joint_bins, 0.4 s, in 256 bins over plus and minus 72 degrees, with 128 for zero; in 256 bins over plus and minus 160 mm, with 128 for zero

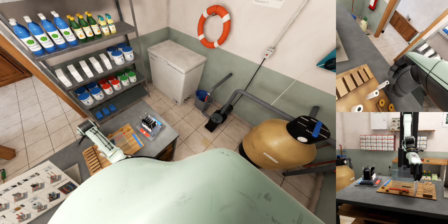R joints -10 24 79 8 -67 -13, 720 158 139, 0 0 -100, 92 38 0, 29, tips 19 32 149, 31 80 150, 8 80 150, -13 48 80. Torso joints 831. Base. Camera 84 -49 940, 43 -39 -82, -67 -74 0

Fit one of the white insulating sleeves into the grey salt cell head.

128 128 120 129 136 126 66 128 128 128 128 128 128 128 128 128 128 128 128 128 128 128 128
